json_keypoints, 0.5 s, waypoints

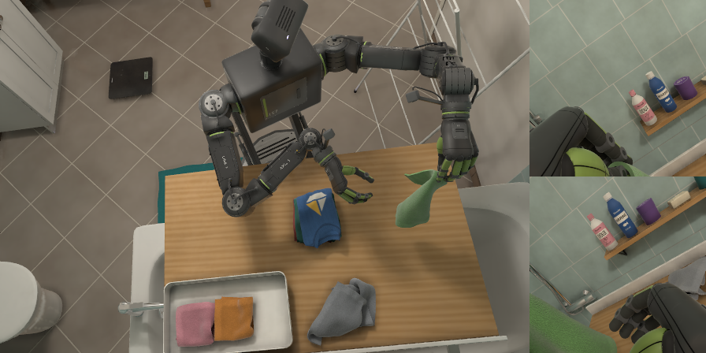R 493 87 1083, 58 76 -29, 79 -61 0, 32, tips 15 24 124, 21 70 125, 4 71 125, -12 71 121, -27 73 109. L 596 204 1275, 40 -28 -87, -81 34 -48, 0, tips 14 -41 125, 22 -53 126, 4 -50 126, -13 -47 122, -28 -49 109. Base. Camera 805 -252 2248, -38 6 -92, 41 90 -11
{"right": {"points": [422.5, -3.5, 1118.6, 472.1, 103.1, 1083.2, 513.1, 71.5, 1083.3], "thumb": [15.2, 23.6, 123.9], "index": [21.0, 70.2, 125.1], "middle": [4.3, 70.6, 125.1], "ring": [-12.3, 70.7, 121.4], "little": [-27.4, 72.9, 109.0]}, "left": {"points": [547.7, 236.9, 1379.3, 587.9, 207.1, 1269.7, 604.0, 200.2, 1279.4], "thumb": [14.5, -41.1, 125.3], "index": [22.0, -52.6, 126.4], "middle": [3.9, -50.3, 125.6], "ring": [-12.5, -47.3, 122.0], "little": [-27.8, -49.0, 109.4]}, "base": [0.0, 0.0, 0.000]}

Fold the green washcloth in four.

{"right": {"points": [418.6, 38.9, 1120.0, 472.1, 143.5, 1084.2, 512.0, 110.2, 1084.3], "thumb": [15.3, 23.1, 123.9], "index": [20.9, 70.3, 125.1], "middle": [4.3, 70.3, 125.1], "ring": [-12.4, 71.1, 121.4], "little": [-27.3, 73.2, 109.0]}, "left": {"points": [555.4, 230.8, 1378.5, 598.1, 205.1, 1268.9, 614.9, 200.0, 1278.5], "thumb": [20.4, -82.6, 102.1], "index": [18.2, -26.4, 114.1], "middle": [4.7, -38.4, 119.3], "little": [-27.7, -48.9, 109.4]}}
